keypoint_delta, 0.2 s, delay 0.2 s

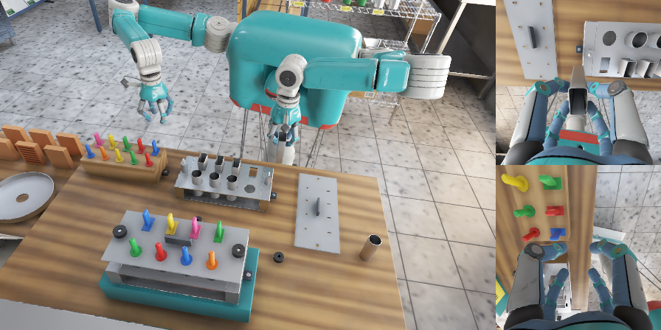R -262 625 844, 0 100 0, 81 0 58, 46, tips 0 -30 123, 30 0 123, 0 30 123, -30 0 123. L 130 591 710, 2 100 0, -79 2 -62, 30, tips 0 21 122, 22 0 122, 0 -22 122, -22 0 122. Camera 810, 4 70 71, 100 -5 0

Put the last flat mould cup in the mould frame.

R500500500497500498504500503t500500500i500500500m500500500r500500500 L436530511510500509487501489t500480489i471500483m500530482r528500483
